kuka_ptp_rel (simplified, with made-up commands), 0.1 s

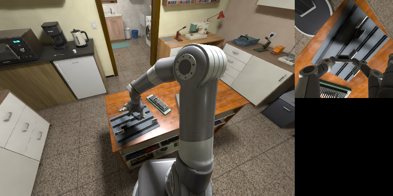R joints 5 27 34 118 -31 45 -29, 493 203 133, 2 6 -100, 52 85 6, 45, tips 0 -35 176, 30 126 155, 0 33 178, -30 126 156. Torso joints 763. Camera 20 151 832, 68 -5 -73, -7 -100 0

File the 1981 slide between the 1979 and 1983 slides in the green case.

PTP_REL {A1 -0.75, A2 0.73, A3 -2.69, A4 -1.99, A5 0.42, A6 1.00, A7 5.04}
GRIP(30.6)
